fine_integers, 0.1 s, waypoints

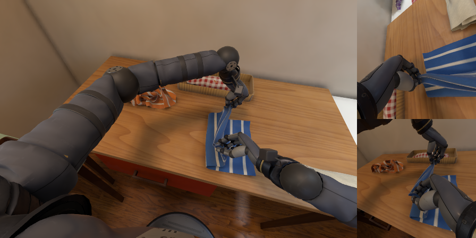R 390 -52 942, -1 73 -68, 100 5 4, 1, tips 17 43 122, 20 59 125, 4 59 125, -13 54 122, -27 55 109. L 593 -70 944, 0 20 -98, -39 90 18, 0, tips 15 -40 124, 20 -56 125, 4 -55 124, -12 -51 122, -28 -53 110. Base. Head 15 52. Camera 123 19 1407, 60 16 -79, 26 -97 0
39026,-5188,94199,-16816,-17949,-7750,92,1733,4280,12197,1985,5876,12506,354,5868,12476,-1313,5400,12166,-2709,5483,10917,59335,-6993,94398,-6189,30233,3061,25,1542,-4045,12351,2041,-5614,12519,415,-5526,12437,-1245,-5110,12158,-2782,-5266,10965,0,0,0,2606,9070

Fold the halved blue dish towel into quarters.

39181,-8659,91895,-15773,-17227,-8726,0,1835,6242,11248,1976,4347,11908,414,5125,12155,-1299,5326,12138,-2723,5569,10919,59770,-10573,91265,-6260,30173,3066,0,1876,-6604,11126,1992,-4320,11956,448,-5003,12221,-1246,-5104,12159,-2773,-5262,10966,-1,0,-1,2509,9211
